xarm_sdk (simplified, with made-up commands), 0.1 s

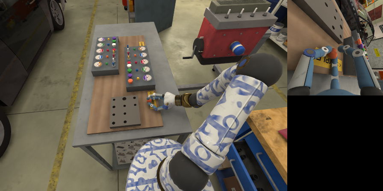R 454 38 899, 37 86 -35, 87 -19 46, 25, tips 0 -18 146, 15 9 147, -23 12 149. Base. Camera 14 140 1542, 60 -9 -80, -14 -99 0
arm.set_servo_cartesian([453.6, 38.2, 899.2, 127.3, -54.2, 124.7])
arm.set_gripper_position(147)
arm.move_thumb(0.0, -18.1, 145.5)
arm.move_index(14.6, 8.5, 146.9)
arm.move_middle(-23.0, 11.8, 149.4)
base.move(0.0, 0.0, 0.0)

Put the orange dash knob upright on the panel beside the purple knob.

arm.set_servo_cartesian([453.7, 38.2, 910.5, 127.3, -54.2, 124.7])
arm.set_gripper_position(57)
arm.move_thumb(0.0, -7.2, 140.5)
arm.move_index(15.2, 9.0, 146.9)
arm.move_middle(-10.5, -4.3, 142.2)
